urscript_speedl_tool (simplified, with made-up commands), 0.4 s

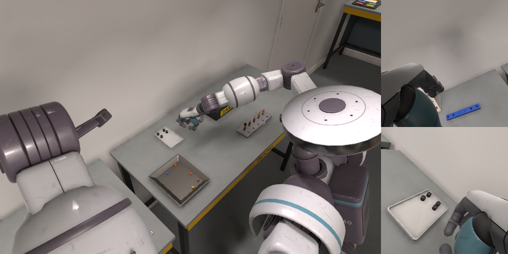R -40 1071 1095, -5 100 3, -88 -6 47, 6, tips 24 39 133, 26 77 135, 8 54 93. L -280 455 304, 0 100 0, 83 0 -56, 119, tips 21 14 152, 30 -130 154, 6 -130 154. Base. Camera 1130, -1 70 72, 100 2 0

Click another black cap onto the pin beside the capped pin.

right: speedl(in_tool([0.118, 0.188, 0.046, -0.04, 0.03, -0.37]), a=5)
right: rq_move(240)
right: set_thumb([0.000, 0.000, 0.000])
right: set_index([0.000, 0.000, 0.000])
right: set_middle([0.000, 0.000, 0.000])
left: speedl(in_tool([0.000, 0.000, 0.000, 0.00, 0.00, 0.00]), a=5)
left: rq_move(0)
left: set_thumb([0.000, 0.000, 0.000])
left: set_index([0.000, 0.000, 0.000])
left: set_middle([0.000, 0.000, 0.000])
set_base([0.000, 0.000, 0.000])
